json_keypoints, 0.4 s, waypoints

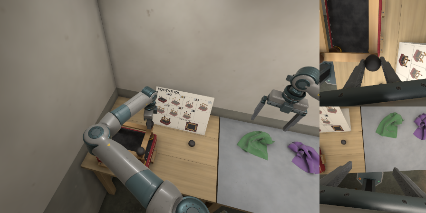R 603 32 516, 0 0 -100, 0 -100 0, 128. L 517 605 252, 0 0 -100, 94 35 0, 48. Base. Camera -44 301 1176, 59 25 -76, 42 -91 3
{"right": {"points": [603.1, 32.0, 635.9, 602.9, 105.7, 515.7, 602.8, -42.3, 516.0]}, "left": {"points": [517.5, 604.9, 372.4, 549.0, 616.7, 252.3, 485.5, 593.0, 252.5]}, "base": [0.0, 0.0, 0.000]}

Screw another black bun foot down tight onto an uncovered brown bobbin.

{"right": {"points": [602.9, 31.9, 635.9, 602.7, 105.8, 515.8, 602.6, -42.2, 516.0]}, "left": {"points": [517.0, 604.4, 371.8, 540.4, 587.9, 251.7, 492.9, 620.9, 251.9]}, "base": [0.0, -0.2, 0.000]}
